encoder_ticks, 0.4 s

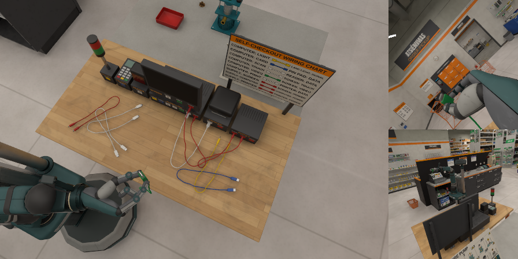R joints -27 -9 89 9 90, 543 284 1510, 44 90 1, 90 -44 1, 6, tips 15 32 124, 15 61 125, 7 45 63. Torso joints 570. Base. Camera 695 260 2088, -15 31 -94, 91 42 0
1741,1945,3059,2154,3073,6,15,32,124,15,61,125,7,45,63,570,0,0,2048

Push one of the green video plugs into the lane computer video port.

1639,1905,3101,2152,3076,0,16,53,117,19,39,116,7,45,63,570,0,0,2048
